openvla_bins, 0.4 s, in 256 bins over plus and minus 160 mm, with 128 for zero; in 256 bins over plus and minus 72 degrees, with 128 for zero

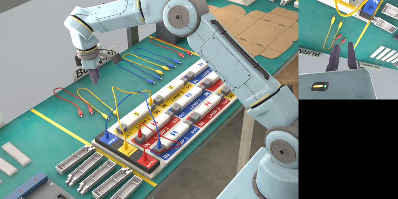R -171 -64 1340, 12 80 58, -13 60 -79, 21. Base. Camera 1750, -4 -79 -61

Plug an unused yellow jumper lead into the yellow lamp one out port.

128 126 136 133 165 165 73 128 128 128
